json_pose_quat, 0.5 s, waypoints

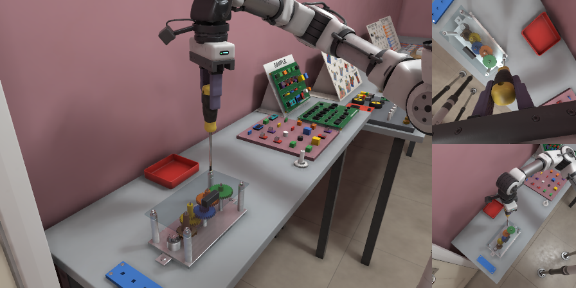R 551 323 1053, 0 1 -100, 99 -15 0, 31. Base. Camera 12 692 1275, 73 -52 -44, -58 -82 1
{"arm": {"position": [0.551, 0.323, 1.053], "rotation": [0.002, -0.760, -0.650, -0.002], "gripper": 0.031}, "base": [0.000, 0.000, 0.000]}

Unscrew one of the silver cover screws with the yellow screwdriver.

{"arm": {"position": [0.550, 0.325, 1.060], "rotation": [0.000, -0.966, -0.258, -0.004], "gripper": 0.022}}
